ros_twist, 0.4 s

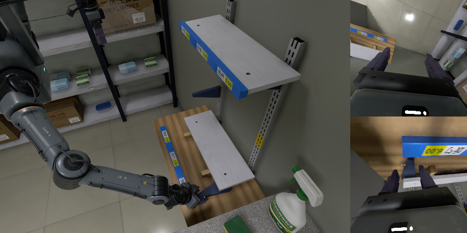R 526 -663 48, 61 7 -79, -11 99 1, 54. L 391 33 544, 0 0 -100, 0 100 0, 94. Base. Camera 326 -985 954, 25 65 -72, 90 -44 -8

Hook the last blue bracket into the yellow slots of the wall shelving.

right_twist: {linear: {x: 0.030, y: 0.003, z: -0.062}, angular: {x: 0.00, y: 0.00, z: 0.00}}
right_gripper: {position: 0.054}
left_twist: {linear: {x: 0.000, y: 0.000, z: 0.000}, angular: {x: 0.00, y: 0.00, z: 0.00}}
left_gripper: {position: 0.094}
cmd_vel: {linear: {x: 0.000, y: 0.000}, angular: {z: 0.000}}
